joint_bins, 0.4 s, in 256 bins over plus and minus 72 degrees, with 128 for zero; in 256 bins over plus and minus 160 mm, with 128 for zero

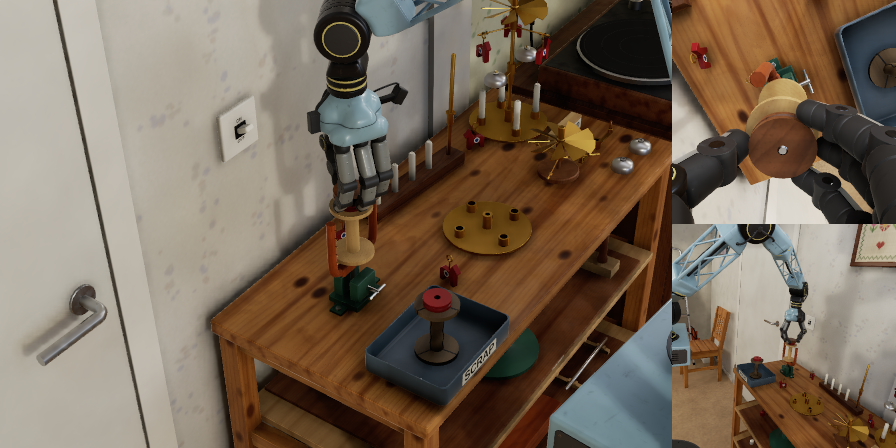R joints 44 44 62 105 -45 60 -124, 699 0 224, 0 0 -100, -94 35 0, 52, tips 0 -39 177, 30 18 179, 0 36 179, -30 18 181. Torso joints 518. Camera -301 1046 1223, 57 -57 -59, -73 -68 -4

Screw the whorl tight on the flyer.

119 119 112 128 142 121 190 58 128 150 121 128 118 124 128 117 125 128 121 124 127
